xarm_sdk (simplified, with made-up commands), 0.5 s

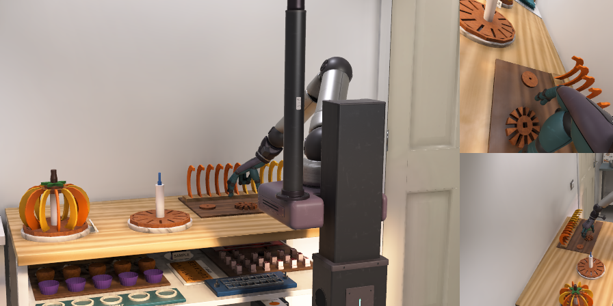R 606 24 58, 0 0 -100, 56 83 0, 92, tips 15 -7 125, 24 101 126, 6 100 126, -10 40 66, -21 39 60. Base. Camera -1805 968 637, 93 -34 -17, -34 -94 0
arm.set_servo_cartesian([606.0, 24.2, 58.2, -180.0, -0.1, 145.8])
arm.set_gripper_position(817)
arm.move_thumb(14.8, -6.7, 124.5)
arm.move_index(23.8, 100.8, 125.7)
arm.move_middle(6.4, 100.2, 125.6)
arm.move_ring(-9.8, 40.1, 66.0)
arm.move_little(-21.5, 39.0, 59.5)
base.move(0.0, 0.0, 0.0)

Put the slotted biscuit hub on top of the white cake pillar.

arm.set_servo_cartesian([605.9, 23.8, 28.0, -180.0, -0.1, 145.8])
arm.set_gripper_position(811)
arm.move_thumb(14.9, -6.6, 124.5)
arm.move_index(23.7, 100.1, 125.0)
arm.move_middle(6.3, 100.4, 125.6)
arm.move_ring(-9.8, 40.2, 65.6)
arm.move_little(-21.3, 39.1, 59.6)
base.move(-0.2, -0.1, 0.0)
